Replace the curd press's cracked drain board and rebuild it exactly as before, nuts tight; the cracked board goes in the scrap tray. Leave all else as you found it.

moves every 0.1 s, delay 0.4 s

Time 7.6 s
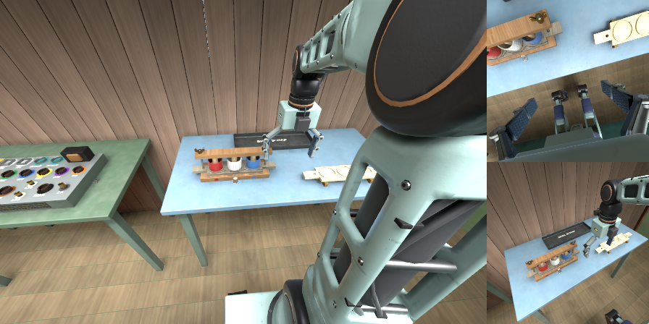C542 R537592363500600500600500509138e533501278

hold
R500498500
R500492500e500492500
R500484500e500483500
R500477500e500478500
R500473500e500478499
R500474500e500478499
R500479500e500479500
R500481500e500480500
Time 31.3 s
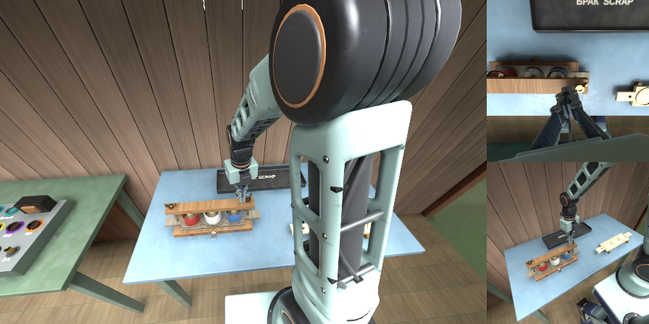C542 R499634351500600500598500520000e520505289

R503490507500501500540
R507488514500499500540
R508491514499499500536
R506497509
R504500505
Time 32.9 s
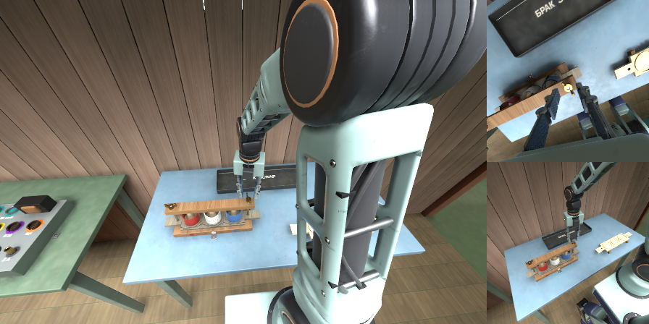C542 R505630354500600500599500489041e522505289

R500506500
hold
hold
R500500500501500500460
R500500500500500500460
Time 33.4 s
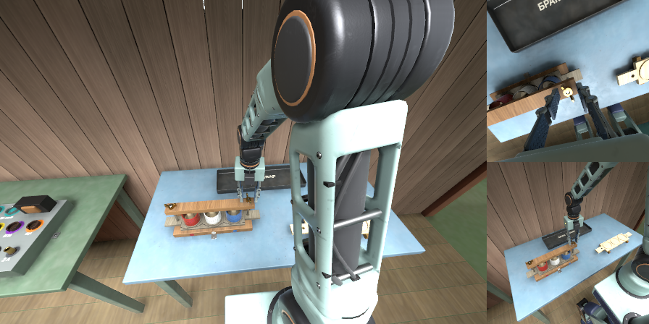C542 R505637354500600500600500497041e520506293

R500499500500500500460
R500500501500500500465
R500500500
hold
R500500500500496500500
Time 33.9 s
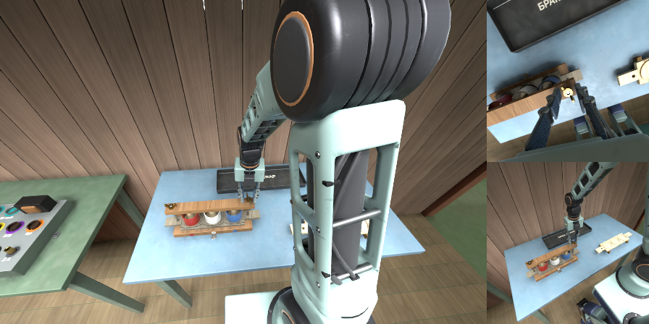C542 R505637354500600500600500497023e520506293

R500500500500479500500
R500500500500460500500
R500500500500451500500
R500500500500451500500
R500498500500462500500
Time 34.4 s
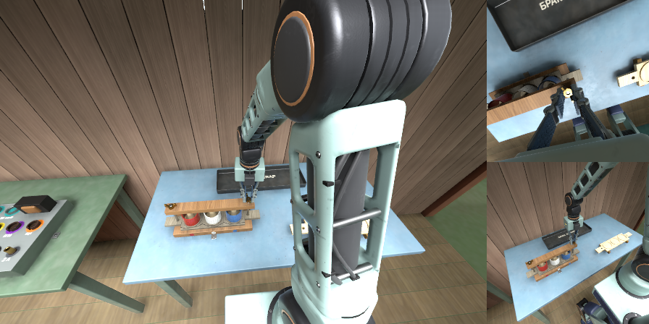C542 R505637355500600500599500510018e521506293

R501496500500475500500
R501497500500488500500
hold
hold
R500497500
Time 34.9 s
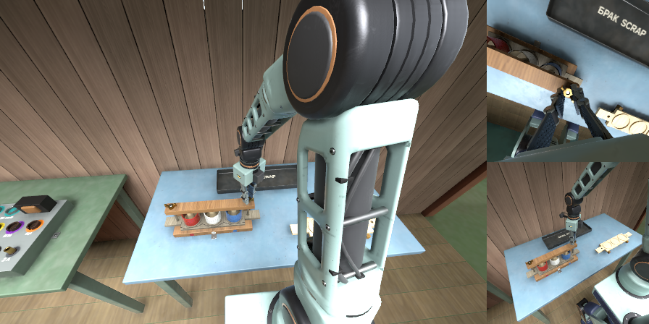C542 R505636354500600500566500575018e524506293

R500492499
R496484494
R490481487
R481493474
R475509465
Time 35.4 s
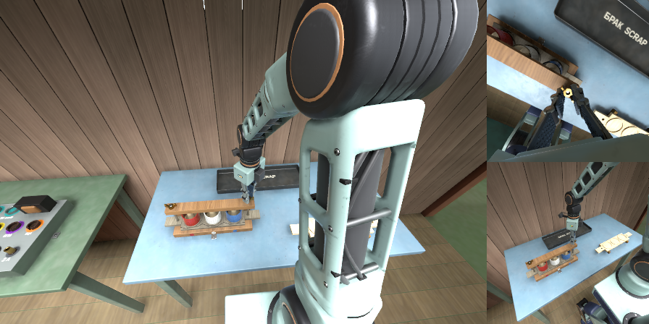C542 R505634354500600500563500577018e524506292

R474524464
R476533468
R479541471
R481544474
R483544476
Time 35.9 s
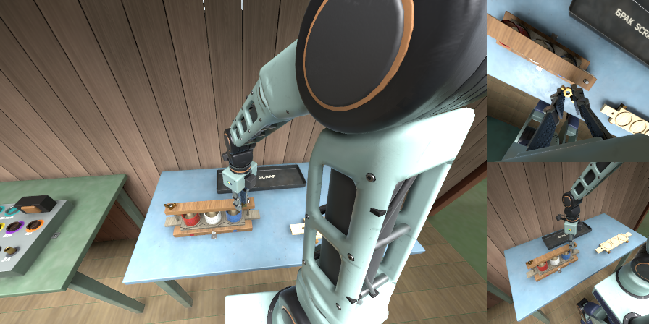C542 R497633343500600501564500577018e524503284

R484543478
R487539482
R491533487
R495521493
R498511497
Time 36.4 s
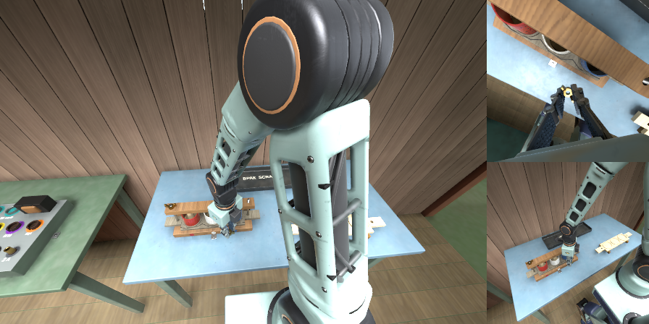C542 R486658327500600500564500577018e511510296

R500504500
hold
hold
R500499500
hold
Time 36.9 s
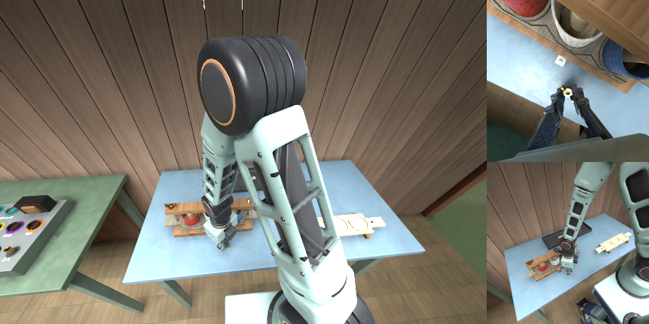C542 R483668323500600500564500577018e503515303

hold
R500503500
R500506500
R500510500
R500512500
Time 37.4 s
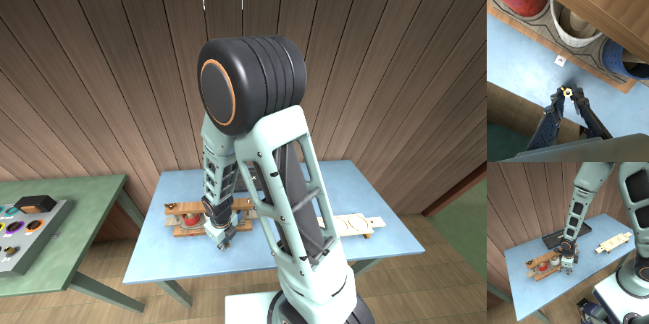C542 R483668323500600500564500577018e503515303

R500510500
R499506500
R500505500
hold
hold
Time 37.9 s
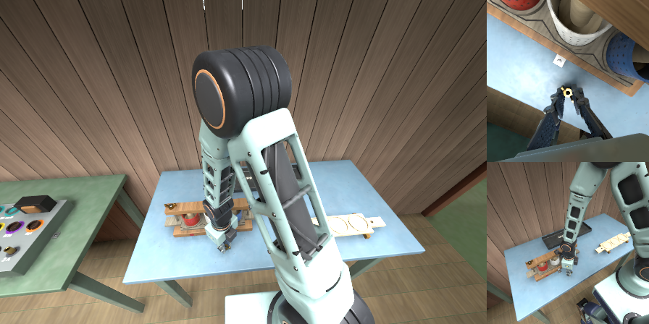C542 R483672323500600500564500577018e500518306

R500500500
hold
hold
R500500500
R500500500500500500523
hold
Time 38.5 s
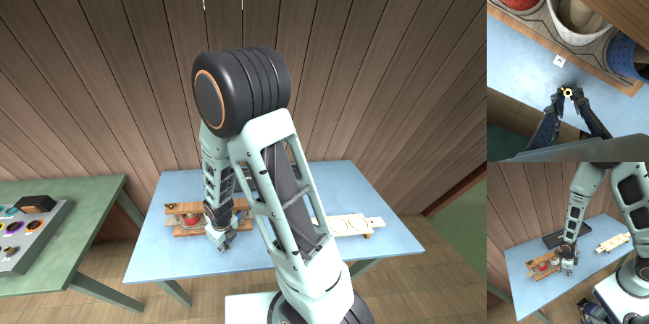C542 R483672323500600500564500577018e500518306

hold
hold
hold
hold
hold
R500500500
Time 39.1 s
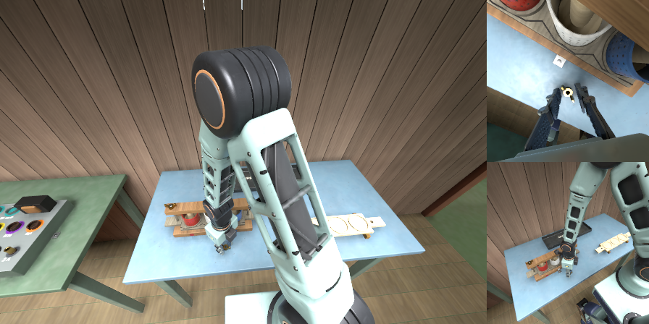C542 R483672323500600500564500577041e500518306

R500493500
R499480500
R496468502500497500500
R489461505500493500500
R480457510500488500500
R473457512500483500500
R468457515500480500500
